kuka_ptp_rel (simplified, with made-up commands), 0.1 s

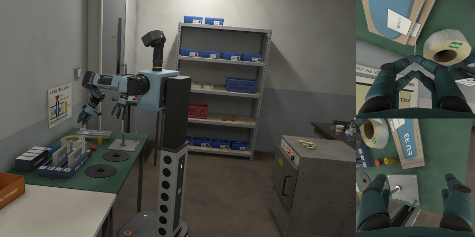R joints 18 35 -23 117 -117 95 -60, 418 -128 981, 4 46 -89, 21 -87 -44, 112, tips 19 -66 131, 19 66 131, -19 66 131, -19 -66 131. L joints 93 10 -119 80 68 -75 39, 562 98 954, 38 35 -86, -76 65 -8, 0, tips 19 4 131, 19 -7 131, -19 -6 130, -19 5 130. Torso joints 796. Base. Camera -783 1649 1533, 36 -90 -25, -92 -39 8

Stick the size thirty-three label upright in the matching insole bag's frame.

L: PTP_REL {A1 -1.12, A2 -3.13, A3 -0.07, A4 -4.67, A5 1.06, A6 -0.63, A7 -7.46}
